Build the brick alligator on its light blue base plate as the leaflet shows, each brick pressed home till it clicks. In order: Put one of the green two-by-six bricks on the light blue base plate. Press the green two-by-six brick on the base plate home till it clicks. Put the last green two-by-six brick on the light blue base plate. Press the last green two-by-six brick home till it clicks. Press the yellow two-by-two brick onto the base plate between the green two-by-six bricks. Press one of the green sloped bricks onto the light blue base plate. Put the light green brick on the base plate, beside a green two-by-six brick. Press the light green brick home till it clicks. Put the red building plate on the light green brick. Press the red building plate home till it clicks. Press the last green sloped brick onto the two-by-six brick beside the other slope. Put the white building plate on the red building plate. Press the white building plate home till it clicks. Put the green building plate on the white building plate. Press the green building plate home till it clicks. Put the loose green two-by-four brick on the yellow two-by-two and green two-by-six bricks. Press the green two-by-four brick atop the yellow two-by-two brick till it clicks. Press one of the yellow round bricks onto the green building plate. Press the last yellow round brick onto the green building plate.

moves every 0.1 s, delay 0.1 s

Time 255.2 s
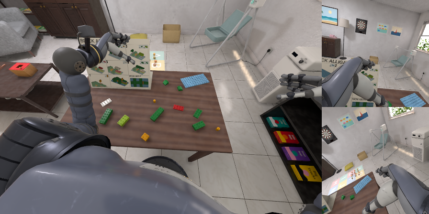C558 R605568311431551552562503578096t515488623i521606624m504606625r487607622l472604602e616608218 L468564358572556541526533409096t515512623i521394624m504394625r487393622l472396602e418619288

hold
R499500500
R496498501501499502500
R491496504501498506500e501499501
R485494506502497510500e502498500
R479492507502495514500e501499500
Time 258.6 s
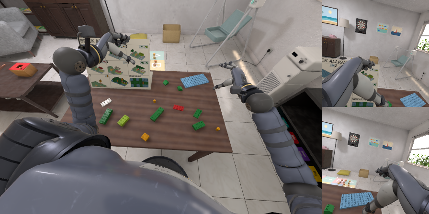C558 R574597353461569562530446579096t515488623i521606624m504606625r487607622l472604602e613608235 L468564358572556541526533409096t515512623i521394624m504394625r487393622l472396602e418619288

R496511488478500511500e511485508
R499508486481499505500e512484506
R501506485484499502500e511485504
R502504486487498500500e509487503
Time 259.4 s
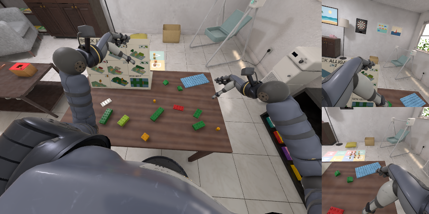C558 R571604341446581523537498593096t515488623i521606624m504606625r487607622l472604602e621597239 L468564358572556541526533409096t515512623i521394624m504394625r487393622l472396602e418619288

hold
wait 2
Rr500498500
Ri501500500m501500500r500475500l501490505
Ri502500500m502500500r501445484l504460505
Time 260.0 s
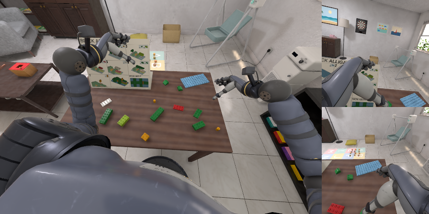C558 R572604340446582521536500593096t515488623i521606624m504606625r487600622l472603603e621596239 L468564358572556541526533409096t515512623i521394624m504394625r487393622l472396602e418619288

Ri502500500r502441459l507438484
Rr502461446l506448457
Rr502487462l503475456
Rl500497475
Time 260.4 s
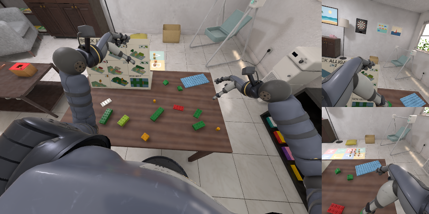C558 R572604340446582521536500593096t515488623i523606624m506606625r489540575l479538577e621596239 L468564358572556541526533409096t515512623i521394624m504394625r487393622l472396602e418619288

Rr500500496l500500493
Rr500500498l501500498
Rl501500498 B500500504
B500500511
Rl500500498 B500500520
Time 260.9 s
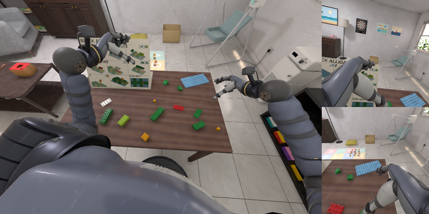C558 R572604340446582521536500593096t515488623i523606624m506606625r490540566l479538562e621596240 L468564358572556541526533409096t515512623i521394624m504394625r487393622l472396602e417619288

L499500500 B500500528
B500500535
Rl500501499 L499500500 B500500541
B500500547
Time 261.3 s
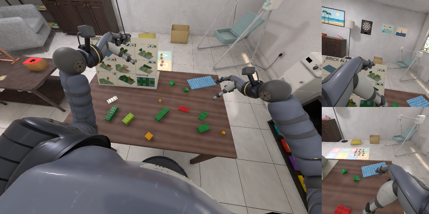C558 R572604340446582521536500593096t515488623i523606624m506606625r490540566l479538561e621596239 L468564358572556541526533409096t515512623i521394624m504394625r487393622l472396602e418619288

R499499500 L499500499 B500500553
B500500559
R499500500 L499500500 B500500564
B500500568
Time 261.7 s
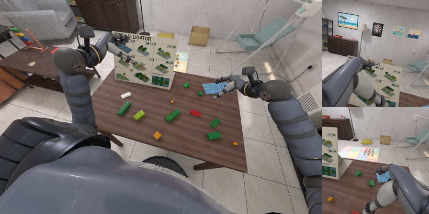C558 R571604340446582521536500593096t515488623i523606624m506606625r490540566l479539560e620596242 L468564358572556541526533409096t515512623i521394624m504394625r487393622l472396602e416619286

B500500572
B500500576
L499500499 B500500579
R499499500 B500500581
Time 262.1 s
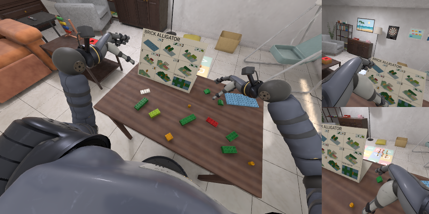C558 R571604340446582521536500593096t515488623i523606624m506606625r490540566l479539560e620596243 L468564358572556541526533409096t515512623i521394624m504394625r487393622l472396602e415619285

B500500583
L500499500 B500500584
R500500500 B500500583
B500500582
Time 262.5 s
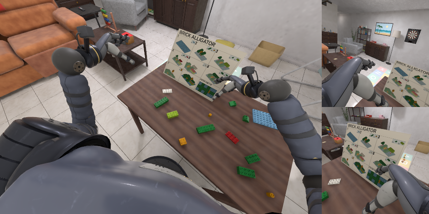C558 R571604340446582521536500593096t515488623i523606624m506606625r490540566l479539560e621596239 L468564358572556541526533409096t515512623i521394624m504394625r487393622l472396602e418619288

B500500581
B500500579
B500500576
B500500573
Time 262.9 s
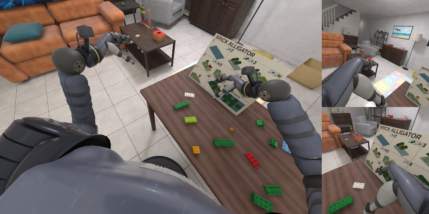C558 R571604340446582521536500593096t515488623i523606624m506606625r490540566l479539560e621596239 L468564358572556541526533409096t515512623i521394624m504394625r487393622l472396602e418619288

B500500569
B500500564
B500500558
R501500499 B500500553
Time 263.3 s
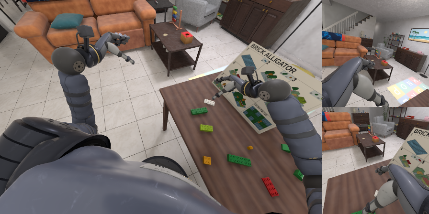C558 R571604340446582521536500593096t515488623i523606624m506606625r490540566l479539560e621596239 L468564358572556541526533409096t515512623i521394624m504394625r487393622l472396602e418619288

L501500500 B500500547
B500500540
B500500533
B500500526
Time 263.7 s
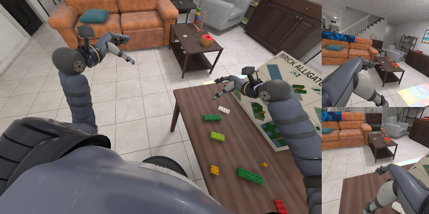C558 R571604340446582521536500593096t515488623i523606624m506606625r490540566l479539560e621596239 L468564358572556541526533409096t515512623i521394624m504394625r487393622l472396602e418619288

L501500500 B500500519
R501500499 B500500512
R502500499 L502500500 B499500505
B492500500
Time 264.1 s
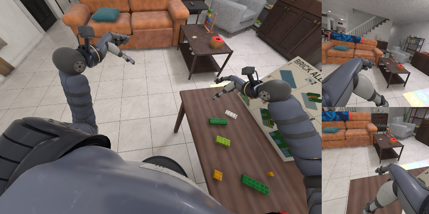C558 R572604340446582521536500593096t515488623i523606624m506606625r490540566l479539560e621596239 L468564358572556541526533409096t515512623i521394624m504394625r487393622l472396602e418619288

B481500499
R499498498500500500500 B468500499
B456500499
B447500499
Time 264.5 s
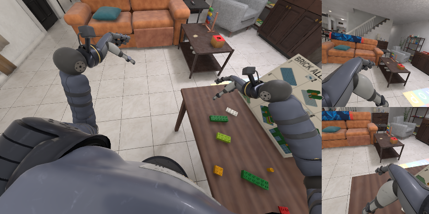C558 R572605340446582520536500593096t515488623i523606624m506606625r490540566l479539560e621596238 L468564358572556541526533409096t515512623i521394624m504394625r487393622l472396602e417619287

B442500499
L499499499 B438500500
B437500500
B440500500
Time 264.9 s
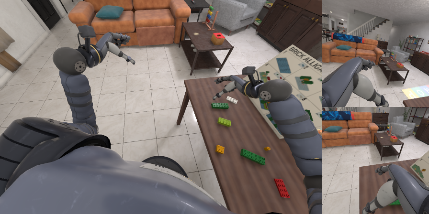C558 R572604340446582521536500593096t515488623i523606624m506606625r490540566l479539560e620596236 L468564358572556541526533409096t515512623i521394624m504394625r487393622l472396602e416619285

B445500499
B452500499
B462500500
B474500500
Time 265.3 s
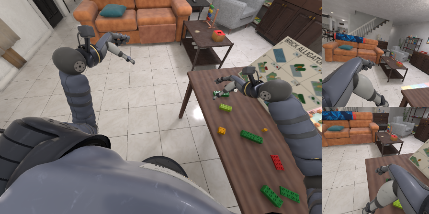C558 R572604340446582521536500593096t515488623i523606624m506606625r490540566l479539560e621596240 L468564358572556541526533409096t515512623i521394624m504394625r487393622l472396602e418619289

B487500500
B497500494
B501500482
B501500472
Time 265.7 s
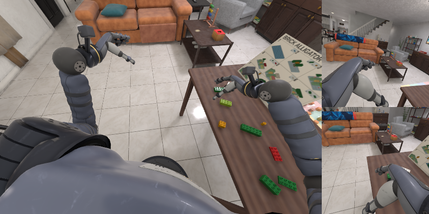C558 R572604340446582521536500593096t515488623i523606624m506606625r490540566l479539560e621596238 L468564358572556541526533409096t515512623i521394624m504394625r487393622l472396602e419619289

R501499498 L502499498 B500500474
L501499498
R498500500
hold
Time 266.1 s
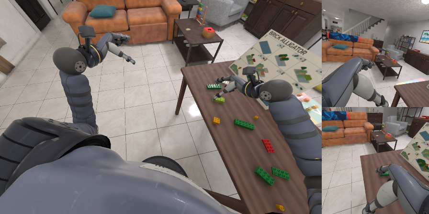C558 R572604340446582521536500593096t515488623i523606624m506606625r490540566l479539560e621596240 L468564358572556541526533409096t515512623i521394624m504394625r487393622l472396602e417619289

hold
L500499499
hold
hold
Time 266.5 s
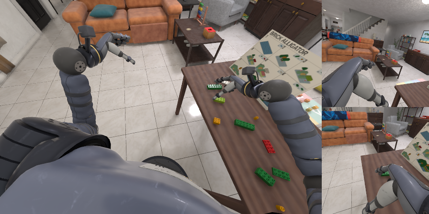C558 R572604340446582521536500593096t515488623i523606624m506606625r490540566l479539560e621596239 L468564358572556541526533409096t515512623i521394624m504394625r487393622l472396602e418619288

hold
hold
hold
R502501503500499499500t500505501i501492501m500495500
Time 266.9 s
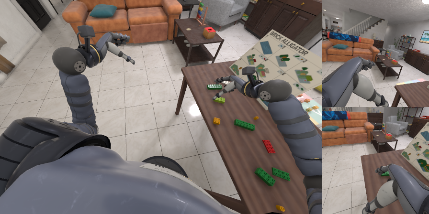C558 R572604340446582521536500593096t515488623i523606624m506606625r490540566l479539560e621596239 L468564358572556541526533409096t515512623i521394624m504394625r487393622l472396602e418619288

R505504508499498497500t500512501i501485501m500488500
R508507516499496494500i500486501m500488500
R512511522499494492500t500513500i500489500m500488500
R515514528498493490500t500513500i500490500m500488500
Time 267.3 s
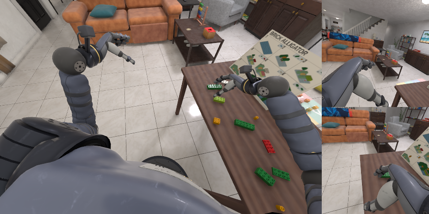C558 R575607345451585517532499595078t515499624i524591626m506595625r490540566l479539560e620595242 L468564358572556541526533409096t515512623i521394624m504394625r487393622l472396602e418619289

R518517532498492488500t500507500i500496500m500489500
R519517533498491488500t500506500i500496500m500495500
R519518533498491488500t500502500i500499500m501500500
R518520533498492487500t500509500i500495500m500498500r500500499l500500499
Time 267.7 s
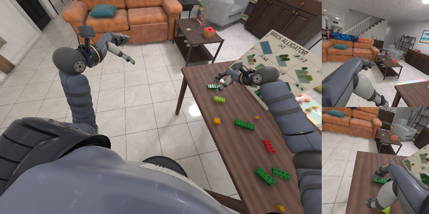C558 R584616360466594507517498599059t515510624i524583626m506584625r490540566l479539560e615590257 L468564358572556541526533409096t515512623i521394624m504394625r487393622l472396602e418619288

R518521533499492487500t500502500i500499500m500498500r500501500l501500500
R518522532499492488500t500508500i500496500m500494500r500500499l500500499
R517524530498492488500t500497500i500501500m500499500r500500501l500500501
R514524525499494490500m500501500
